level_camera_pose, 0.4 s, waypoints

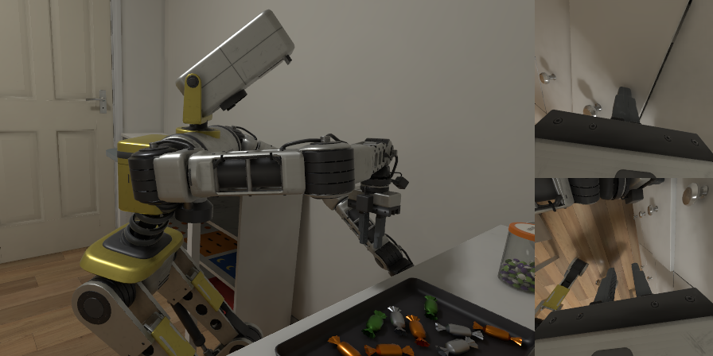R 267 319 797, 5 100 -6, 64 -8 -76, 28. L 480 510 782, 56 47 -68, 30 -88 -36, 0. Base. Camera 1142, 2 23 97, 100 -7 0
R567580449505600494564492424028 L620628446556547432530412464000 B500500500

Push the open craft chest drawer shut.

L623626443557546432530411465000
